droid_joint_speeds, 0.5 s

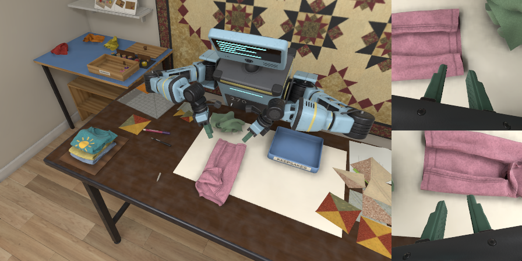R joints 126 37 -76 112 -78 79 -38, 466 -60 100, 7 42 -90, 90 37 24, 33. L joints 137 49 -91 130 -74 66 -21, 393 94 78, 7 -44 -90, -97 18 -16, 31. Torso joints 347. Base. Camera 1247 284 900, -65 -35 -68, -46 89 -1

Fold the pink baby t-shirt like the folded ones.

[-0.08, 0.03, -0.10, 0.25, -0.02, -0.21, 0.75, 0.69, -0.07, -0.02, -0.05, -0.04, 0.02, -0.08, 0.38, 0.69, 0.002, 0.000, 0.000, 0.000]
